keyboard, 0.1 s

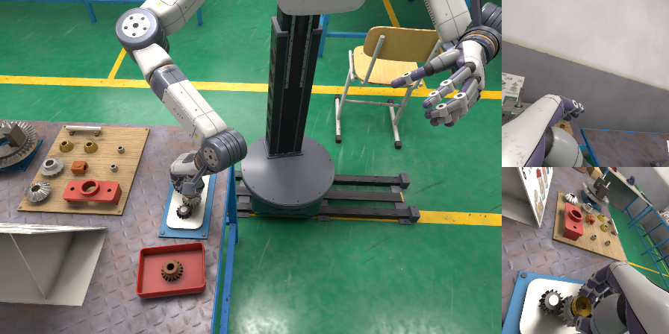R -151 711 494, 0 100 -1, -87 0 50, 23, tips 13 27 124, 21 67 125, 3 65 125, -12 60 121, -27 62 109. L 268 363 446, -87 44 -23, -6 36 93, 96, tips 15 12 123, 21 -106 124, 4 -106 125, -13 -107 122, -28 -104 102. Base. Camera 1547, 0 78 63, 100 0 0

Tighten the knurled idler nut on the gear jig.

R> x15 thumb 0 -4 3 index 1 3 2 middle 0 2 1
